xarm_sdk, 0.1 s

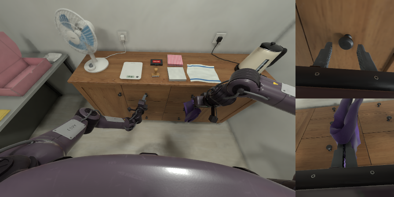R 441 -270 861, 34 1 -94, -1 100 0, 3. L 618 53 664, 96 -20 -19, 19 -4 98, 48. Base. Head 3 54. Camera 127 2 1355, 58 3 -81, 5 -100 0
right.set_servo_cartesian([440.7, -269.6, 860.7, 179.9, 19.9, -179.5])
right.set_gripper_position(21)
left.set_servo_cartesian([617.9, 53.3, 664.0, 101.0, 0.0, 78.5])
left.set_gripper_position(374)
base.move(0.0, 0.0, 0.0)
head.move(2.9, 54.3)

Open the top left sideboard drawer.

right.set_servo_cartesian([440.8, -269.7, 860.6, 179.8, 19.9, -179.5])
right.set_gripper_position(37)
left.set_servo_cartesian([632.0, 51.3, 663.0, 101.1, 0.0, 78.5])
base.move(-0.1, -0.2, 0.0)
